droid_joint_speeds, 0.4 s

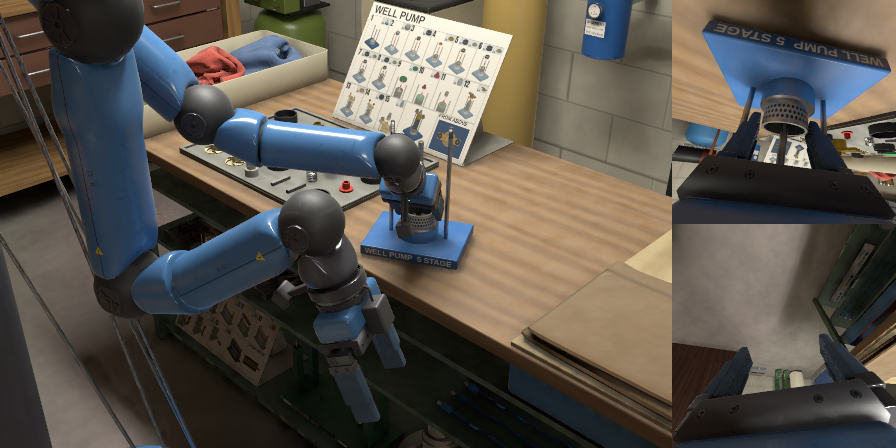R joints 54 -7 133 2 -105 -5, 293 -495 133, 24 -27 -93, 75 66 0, 94. L joints -40 40 47 -42 -82 86, 635 -52 77, 50 44 -74, -67 74 0, 63. Torso joints 686. Base. Camera -105 -1170 794, 40 78 -49, 89 -46 -2

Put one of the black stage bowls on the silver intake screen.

[0.00, 0.00, 0.00, 0.00, 0.00, 0.00, 0.00, -0.04, -0.03, 0.14, 0.01, -0.11, -0.04, 0.33, 0.000, 0.000, 0.000, 0.000]
